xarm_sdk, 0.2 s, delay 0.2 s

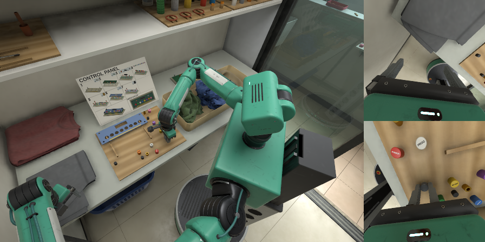R 432 -77 875, 0 0 -100, 84 -54 0, 21. L 584 444 1021, 1 0 -100, 0 -100 0, 110. Base. Camera 180 417 1752, 20 -59 -78, -91 -40 6
right.set_servo_cartesian([431.9, -77.0, 875.3, -179.9, 0.2, 57.6])
right.set_gripper_position(163)
left.set_servo_cartesian([583.7, 443.7, 1020.7, 179.9, -0.4, 0.0])
left.set_gripper_position(850)
base.move(0.0, 0.0, 0.0)

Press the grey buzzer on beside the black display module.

right.set_servo_cartesian([436.6, -82.1, 945.1, -180.0, 0.1, 57.6])
right.set_gripper_position(2)
left.set_servo_cartesian([583.8, 443.5, 1020.7, 179.9, -0.4, 0.0])
